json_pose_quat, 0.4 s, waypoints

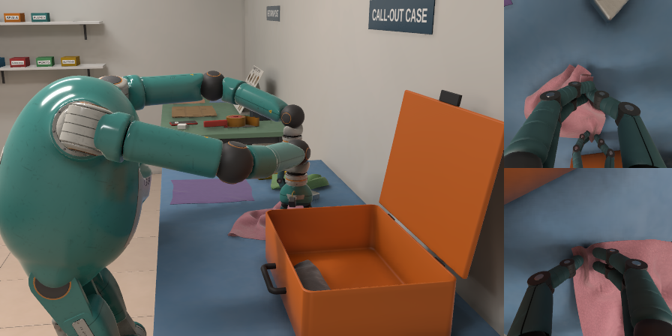R 552 -42 817, 0 -1 -100, -95 30 0, 13, tips 0 -15 145, 12 15 146, -12 14 146. L 580 148 880, 0 0 -100, 97 -26 0, 0, tips 0 5 144, 12 1 142, -12 -6 147. Base. Camera 238 -1470 1419, 13 95 -27, 99 -14 -1
{"right": {"position": [0.552, -0.042, 0.817], "rotation": [0.003, 0.591, -0.806, 0.002], "gripper": 0.013, "thumb": [0.000, -0.015, 0.145], "index": [0.012, 0.015, 0.146], "middle": [-0.012, 0.014, 0.146]}, "left": {"position": [0.580, 0.148, 0.880], "rotation": [0.000, -0.794, -0.608, -0.002], "gripper": 0.000, "thumb": [0.000, 0.005, 0.144], "index": [0.012, 0.001, 0.142], "middle": [-0.012, -0.006, 0.147]}, "base": [0.000, 0.000, 0.000]}

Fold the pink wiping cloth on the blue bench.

{"right": {"position": [0.551, -0.042, 0.814], "rotation": [0.004, 0.591, -0.807, 0.002], "gripper": 0.001, "thumb": [0.000, -0.009, 0.145], "index": [0.012, 0.008, 0.146], "middle": [-0.012, 0.007, 0.146]}, "left": {"gripper": 0.001, "thumb": [0.000, -0.013, 0.133], "index": [0.012, 0.007, 0.139], "middle": [-0.012, 0.011, 0.138]}}
